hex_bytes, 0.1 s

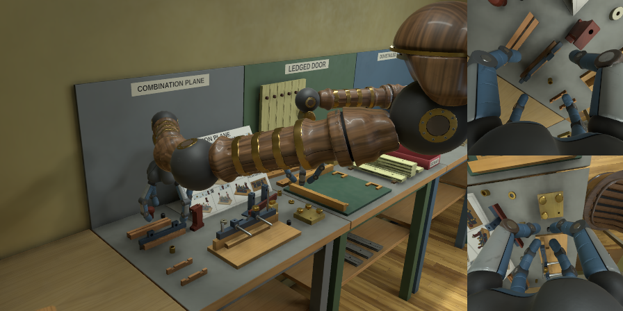R 249 571 1375, 0 100 -1, -16 -1 -99, 33, tips 0 -26 178, 26 0 179, 0 26 178, -27 0 179. L -202 613 1208, 0 100 0, 73 0 69, 129, tips 0 75 179, 74 0 179, 0 -74 179, -74 0 179. Base. Camera 728, 0 33 94, 100 -1 0

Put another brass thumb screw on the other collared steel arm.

8007F19217FF80A7AFD478008008008008008008008008008008008008027FC803800800800571800800800800800800800800800800800800800800800
